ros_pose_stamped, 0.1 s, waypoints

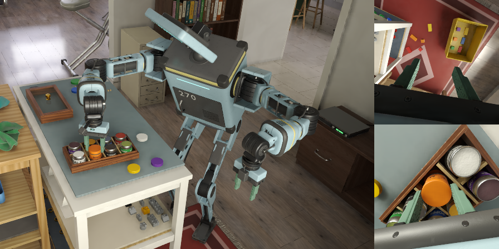R 622 -201 79, 1 1 -100, 40 -92 -1, 52. L 549 435 117, 0 0 -100, 32 95 -1, 62. Base. Camera 1647 701 1072, -76 -37 -53, -48 87 9
right_pose: {position: {x: 0.6217, y: -0.2012, z: 0.0792}, orientation: {x: -0.979, y: -0.204, z: -0.006, w: 0.005}}
right_gripper: {position: 0.0523}
left_pose: {position: {x: 0.5493, y: 0.4345, z: 0.1172}, orientation: {x: -0.161, y: -0.987, z: 0.003, w: 0.002}}
left_gripper: {position: 0.0623}
base: {forward: 0.0000, left: 0.0000, turn_left: 0.000}

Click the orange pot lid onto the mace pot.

right_pose: {position: {x: 0.6227, y: -0.1994, z: 0.0732}, orientation: {x: -0.980, y: -0.200, z: -0.004, w: 0.006}}
right_gripper: {position: 0.0653}
left_pose: {position: {x: 0.5493, y: 0.4346, z: 0.1169}, orientation: {x: -0.162, y: -0.987, z: 0.003, w: 0.000}}
base: {forward: -0.0002, left: -0.0002, turn_left: 0.000}
